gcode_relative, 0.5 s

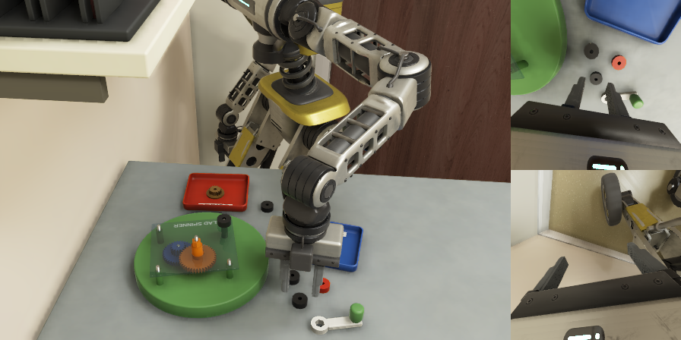R 42 -272 459, 0 0 -100, 0 100 0, 110. L 322 641 883, 0 0 -100, -78 62 0, 38. Base. Camera 660 1136 1532, -37 -73 -58, -89 45 0

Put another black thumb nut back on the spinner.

T2 G91 G1 X-0.5 Y-1.0 Z-26.6
